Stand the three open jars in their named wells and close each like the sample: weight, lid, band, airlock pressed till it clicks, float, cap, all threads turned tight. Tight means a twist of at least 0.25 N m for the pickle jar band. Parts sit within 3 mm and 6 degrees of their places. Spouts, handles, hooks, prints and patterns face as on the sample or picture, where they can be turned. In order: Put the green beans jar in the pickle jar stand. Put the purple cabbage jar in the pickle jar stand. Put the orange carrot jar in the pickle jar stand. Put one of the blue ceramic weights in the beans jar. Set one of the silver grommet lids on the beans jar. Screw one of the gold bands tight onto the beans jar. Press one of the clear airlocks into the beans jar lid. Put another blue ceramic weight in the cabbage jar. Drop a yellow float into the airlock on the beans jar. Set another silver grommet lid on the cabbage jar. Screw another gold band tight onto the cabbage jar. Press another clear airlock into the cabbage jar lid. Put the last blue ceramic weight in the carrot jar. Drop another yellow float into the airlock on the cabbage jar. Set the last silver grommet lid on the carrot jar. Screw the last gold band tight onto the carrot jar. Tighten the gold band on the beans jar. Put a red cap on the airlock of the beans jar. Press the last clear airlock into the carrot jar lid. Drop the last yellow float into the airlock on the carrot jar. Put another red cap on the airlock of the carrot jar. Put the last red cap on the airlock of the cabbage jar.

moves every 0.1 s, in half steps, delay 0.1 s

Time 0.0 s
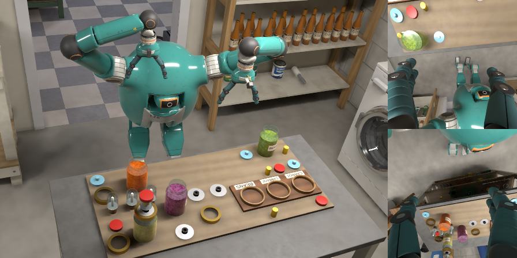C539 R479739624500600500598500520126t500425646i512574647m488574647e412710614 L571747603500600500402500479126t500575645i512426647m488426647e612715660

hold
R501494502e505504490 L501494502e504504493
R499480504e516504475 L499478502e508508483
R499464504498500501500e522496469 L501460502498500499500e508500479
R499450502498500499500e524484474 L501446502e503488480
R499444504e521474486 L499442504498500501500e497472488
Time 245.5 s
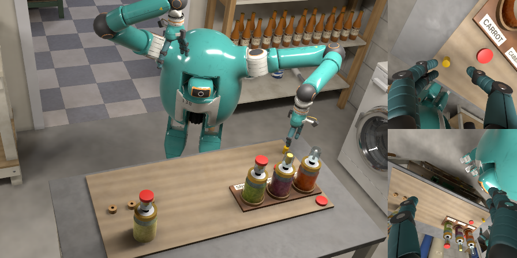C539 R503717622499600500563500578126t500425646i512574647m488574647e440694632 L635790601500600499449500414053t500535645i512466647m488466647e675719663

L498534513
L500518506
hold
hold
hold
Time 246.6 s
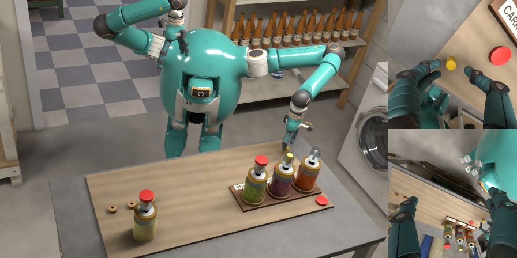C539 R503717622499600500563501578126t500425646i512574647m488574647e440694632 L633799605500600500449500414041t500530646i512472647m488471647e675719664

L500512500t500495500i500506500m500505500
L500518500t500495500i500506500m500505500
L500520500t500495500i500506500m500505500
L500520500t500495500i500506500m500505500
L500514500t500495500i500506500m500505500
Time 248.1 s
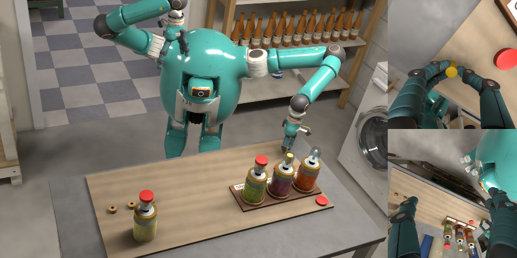C539 R503717622499600500563500578126t500425646i512574647m488574647e440694632 L633805605500600500449500414012t500516645i512488647m488485646e675719662

L500492500t500495498i500505498m500504499
L500482500m500503499
L500466500
L501450498500498500500t500496498i500504498
L503430489t500496499e500504508
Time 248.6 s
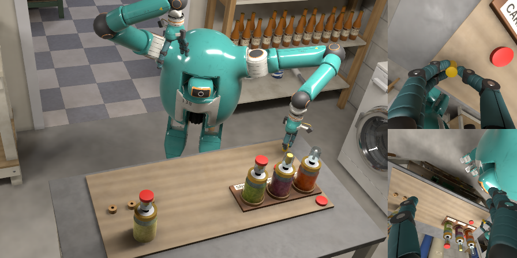C539 R503717622499600500563500578126t500425646i512574647m488574647e440694632 L633799605500600500450500414012t500516645i512488647m488485646e675719663

L504416478
L505408467501498502500t500496499i500504499m500502500
L507408460
L508408450
L511412443m500503499
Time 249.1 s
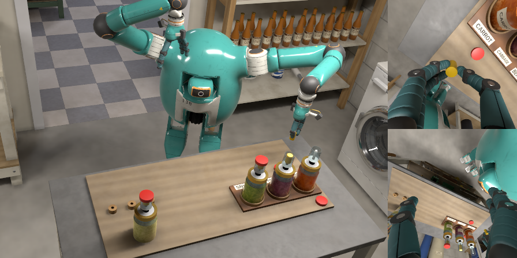C539 R503717622499600500563501578126t500425646i512574647m488574647e440694632 L635776597500600500451500413013t500516646i512488647m488485647e675718662

L511418436500498500500
L512422432
L514428425
L515434421499498498500
L516444412e460476426
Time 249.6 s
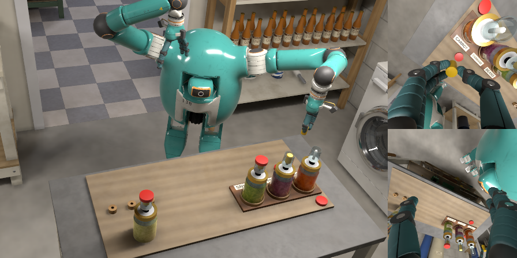C539 R503717622499600500563501578126t500425646i512574647m488574647e440694632 L638755579499600500452500412012t500516646i512488647m488485647e670715647

L518456410500498500500
L515476416
L513498430
L512510449498498499500
L507514467
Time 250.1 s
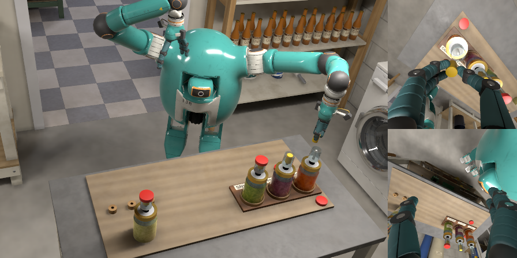C539 R503717622499600500563501578126t500425646i512574647m488574647e440694632 L642748558499600501453501412012t500516646i512488647m488485647e659711628

L504510484
hold
hold
hold
L501510498501500498500
L503518497503500495500
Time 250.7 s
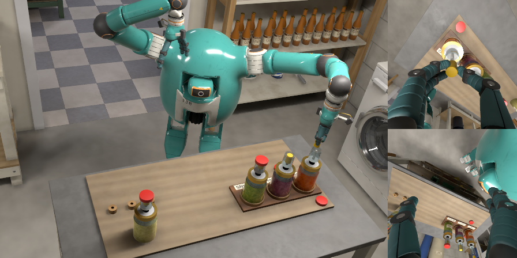C539 R503717622499600500563501578126t500425646i512574647m488574647e440694632 L643749555500600500454500411012t500516646i512488647m488485647e657711625

L503522497503500495500
L502520499
L500520500
L500520500
L500516500
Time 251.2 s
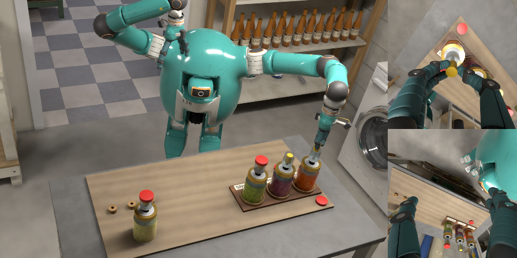C539 R503717622499600500563500578126t500425646i512574647m488574647e440694632 L643755554503600501454503411012t500516646i512488647m488485647e658713625

L500510500
hold
hold
hold
L500502500t500498499i500502499m500501499
Lt500501500i500501500m500501500
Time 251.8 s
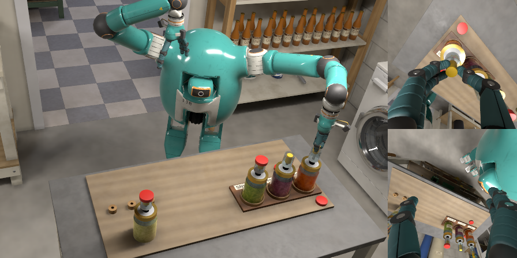C539 R503717622499600500563501578126t500425646i512574647m488574647e440694632 L643757554503600501454502411013t500516646i512488647m488485647e658714625

Lt500502500i500498500m500498500
L500500500t500503500i500497500m500497500
L500494500t500504500i500496500m500496500
L500486500i500496500m500496500
L500476500t500501500i500495500m500499500
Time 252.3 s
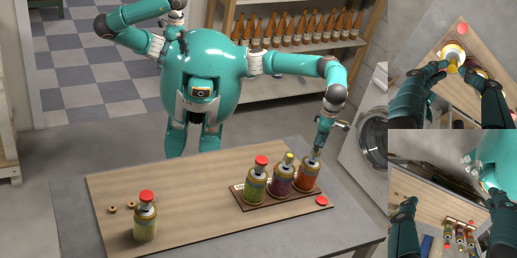C539 R503717622499600500563500578126t500425646i512574647m488574647e440694632 L643756554502600501454502411021t500521646i512484647m488481647e658713625

L500472500
L500480500
hold
hold
hold
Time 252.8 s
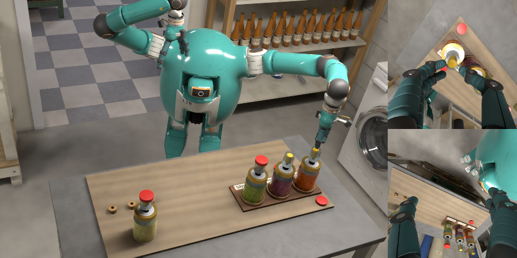C539 R503717622499600500563500578126t500425646i512574647m488574647e440694632 L643752554503600501454502411023t500521646i512481647m488481647e657712624

hold
hold
hold
hold
hold
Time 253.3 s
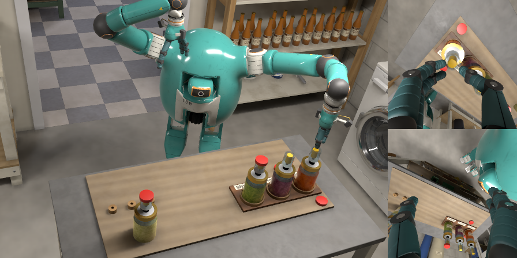C539 R503717622499600500563500578126t500425646i512574647m488574647e440694632 L643752554503600501454502411023t500521646i512481647m488481647e657712624

hold
hold
hold
hold
hold
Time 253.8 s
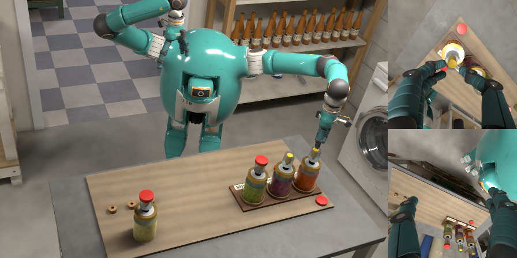C539 R503717622499600500563500578126t500425646i512574647m488574647e440694632 L643752554503600501454502411023t500521646i512481647m488481647e657712624

hold
L500492500t500505500i500495499m500494500
L501482498t500514500i500486499m500486500
L509472487t500519500i500481500m500480500
L522472475
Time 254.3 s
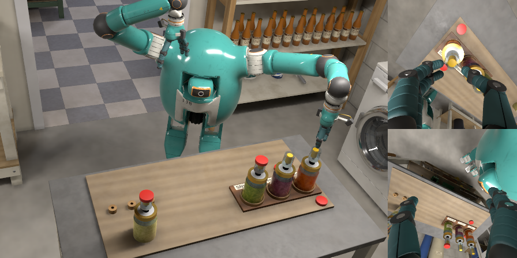C539 R503717622499600500563501578126t500425646i512574647m488574647e440694632 L644748553503600501454502411046t500532646i512469647m488469647e656711623

L536492458501498502500i500491500
L545520445
L543556448m500499500
L535582456498498499500
L527596469
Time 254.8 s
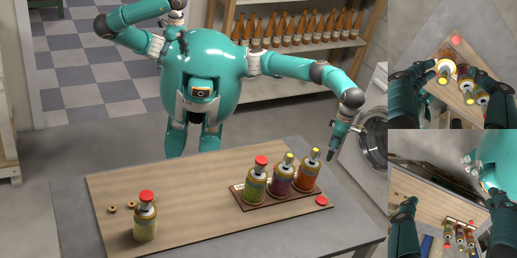C539 R503717622499600500563500578126t500425646i512574647m488574647e440694632 L653754542501600502455503411062t500540646i512461647m488461647e648714614

L521598477498498501500
L514602483
L511604486e510536497
L507604490498498501500
L505600494
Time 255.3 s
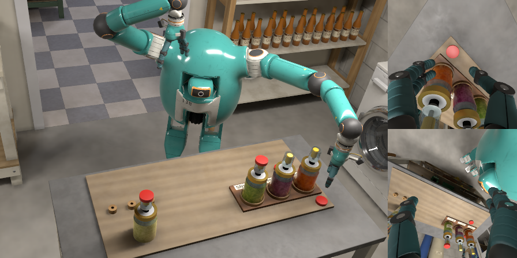C539 R503717622499600500563500578126t500425646i512574647m488574647e440695632 L658785537501600501456502410062t500540646i512461647m488461647e650727611

L503586497
L501572498499498502500
L501554498
L500538500
L500518500
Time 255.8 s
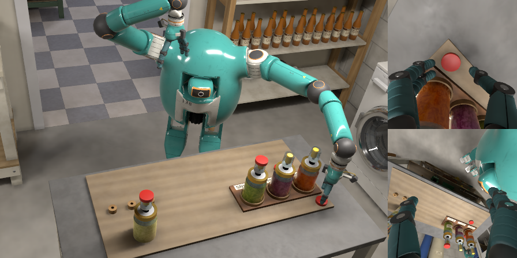C539 R503717622499600500563500578126t500425646i512574647m488574647e440694632 L659802537500600500457500410062t500540646i512461647m488461647e651735610

hold
L500500500
hold
L500502500t500496500i500504500m500504500
L499512502t500495500i500505500m500505500
L499522502499500498500t500495500i500505500m500505500
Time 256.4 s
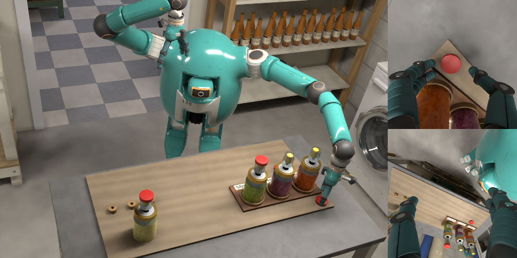C539 R503717622499600500563500578126t500425646i512574647m488574647e440694632 L658804537500600500457500410057t500538646i512463647m488463647e651735610

L499526502t500495500i500505500m500505500
L500526500t500495500i500505500m500505500
L500520500t500495500i500505500m500505500
L498514501t500495500i500505500m500505500
L498506501t500495500i500505500m500504500
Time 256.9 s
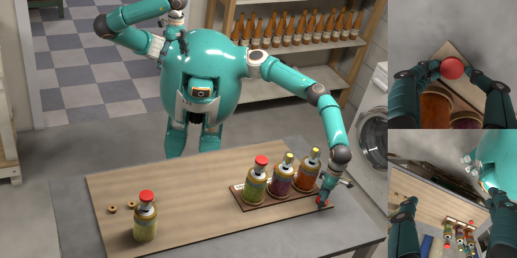C539 R503717622499600500563500578126t500425646i512574647m488574647e440694632 L658809537501600500457500410043t500531646i512469647m488472646e651737610

Lt500499500i500505500m500501500
Li500505500m500499500
Li500506499
Li500506500
hold
Lt500494499i500504500m500503500
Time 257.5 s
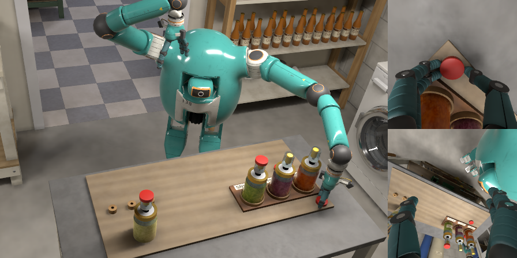C539 R503717622499600500563500578126t500425646i512574647m488574647e440694632 L659809537501600500457500410041t500530646i512471647m488473646e651737610

Lt500484495i500511497m500511497
L498502499t500475491i500518494m500518495
L499494498t500474490i500521493m500520494
L500482500i500522494m500520494
L501462502t500481494i500517496m500515496
L501448502500498500500t500483495i500515496m500514497
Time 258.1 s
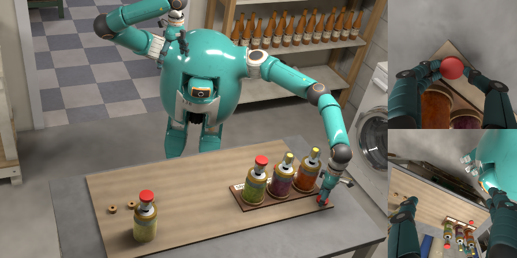C539 R503717622499600500563500578126t500425646i512574647m488574647e440694632 L658807537501600500457500410037t500527645i512472646m488474646e651737610

L500430500501496502500
L498416501501496502500m500514496
L497404503500496500500
L497400505500496500500
L496398507500496500500
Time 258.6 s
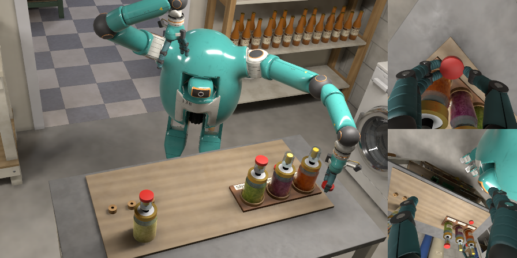C539 R503717622499600500563501578126t500425646i512574647m488574647e440694632 L658782537500600500461500408037t500528645i512472647m488474646e651726612

L494400508500496500500
L491400511500496500500
L487400514502496501500
L483402520502496499500
L474408526500496500500t500481494i500516496m500515496e494454514
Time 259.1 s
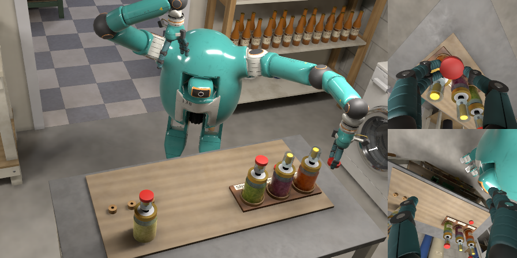C539 R503717622499600500563500578126t500425646i512574647m488574647e440694632 L655755541500600500464500407037t500528645i512472646m488474646e648716613

L462432542500496500500t500482495i500515496m500514496e519460536
L452464556500496500500
L457508552502496499500t500481494i500516496m500515496
L467530539501496502500t500478493i500518495m500517495
L479540523501496502500t500476491i500520494m500519494
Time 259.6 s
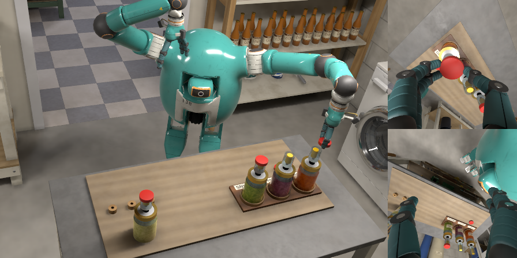C539 R503717622499600500563500578126t500425646i512574647m488574647e440694632 L645749553500600500468500405037t500528645i512472647m488474646e656711624

L487534512t500482494i500515496m500514496
L495520504
hold
L500500500
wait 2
L500506500
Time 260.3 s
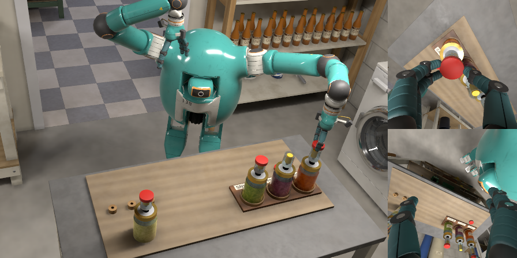C539 R503717622499600500563501578126t500425646i512574647m488574647e440694632 L643754554499600500469499405037t500528645i512472647m488474646e658712626

L501512502
L501514502
L500514500
L500512500
L500510500
